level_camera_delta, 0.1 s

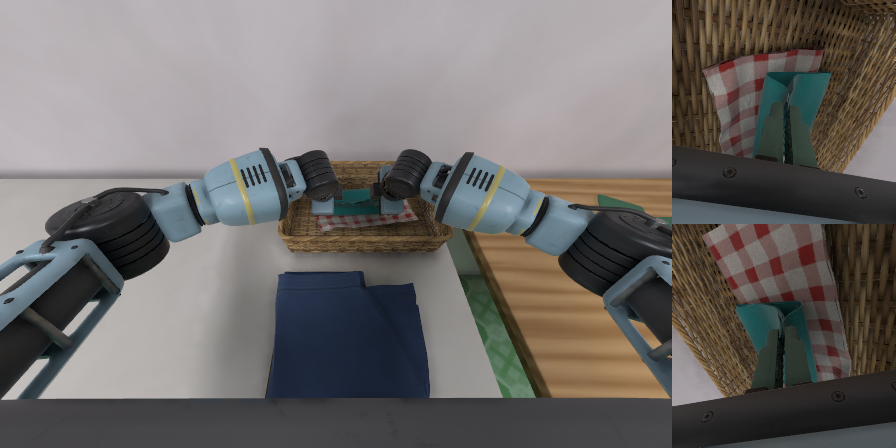R 120 466 473, -9 85 51, 1 51 -86, 4. L -23 462 468, 7 85 52, 0 -52 86, 4. Base. Head 0 50. Camera 544, 0 77 64, 100 0 0

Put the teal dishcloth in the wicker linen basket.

R500496494499500500499 L500496494499500500496 B500500500
